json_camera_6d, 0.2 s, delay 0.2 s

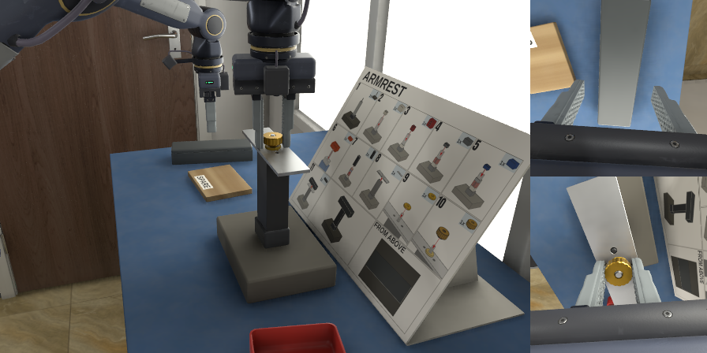R 11 -56 729, 0 91 42, 99 -4 10, 28. L -128 -130 1169, 0 91 42, -13 -41 90, 76. Base. Camera 467, 0 -91 -42
{"right": {"position": [0.011, -0.056, 0.729], "rotation": [-0.104, -0.418, 0.902, 0.995, -0.042, 0.095], "gripper": 0.028}, "left": {"position": [-0.128, -0.130, 1.169], "rotation": [-0.991, 0.057, -0.122, -0.134, -0.412, 0.901], "gripper": 0.076}, "base": [0.000, 0.000, 0.000]}

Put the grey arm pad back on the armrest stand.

{"right": {"position": [0.011, -0.056, 0.729], "rotation": [0.315, -0.397, 0.862, 0.949, 0.134, -0.285], "gripper": 0.043}, "left": {"position": [-0.128, -0.131, 1.169], "rotation": [-0.991, 0.057, -0.122, -0.134, -0.413, 0.901], "gripper": 0.076}, "base": [0.000, 0.000, 0.000]}
